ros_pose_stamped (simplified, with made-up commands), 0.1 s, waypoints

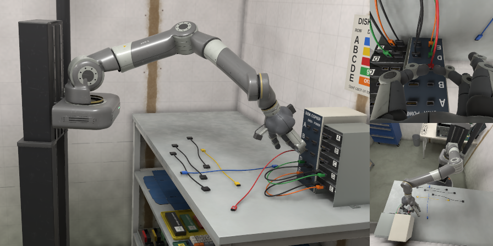R 814 -146 137, 58 22 -79, -31 95 3, 7, tips 0 -17 158, 30 96 176, 0 13 160, -30 97 176. Base. Camera 432 -1663 613, 0 97 -26, 100 2 5
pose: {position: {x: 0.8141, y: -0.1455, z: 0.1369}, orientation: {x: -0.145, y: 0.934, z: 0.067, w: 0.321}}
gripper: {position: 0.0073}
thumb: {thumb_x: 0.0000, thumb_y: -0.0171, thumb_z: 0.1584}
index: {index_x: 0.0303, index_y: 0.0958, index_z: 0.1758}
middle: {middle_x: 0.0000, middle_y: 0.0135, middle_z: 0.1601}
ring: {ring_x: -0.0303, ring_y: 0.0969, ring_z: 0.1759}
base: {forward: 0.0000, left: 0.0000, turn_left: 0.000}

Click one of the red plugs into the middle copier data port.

pose: {position: {x: 0.8215, y: -0.1417, z: 0.1360}, orientation: {x: -0.139, y: 0.934, z: 0.059, w: 0.323}}
gripper: {position: 0.0000}
thumb: {thumb_x: 0.0000, thumb_y: -0.0071, thumb_z: 0.1523}
index: {index_x: 0.0303, index_y: 0.0956, index_z: 0.1759}
middle: {middle_x: 0.0000, middle_y: 0.0004, middle_z: 0.1525}
ring: {ring_x: -0.0303, ring_y: 0.0966, ring_z: 0.1760}
base: {forward: 0.0001, left: 0.0000, turn_left: 0.000}
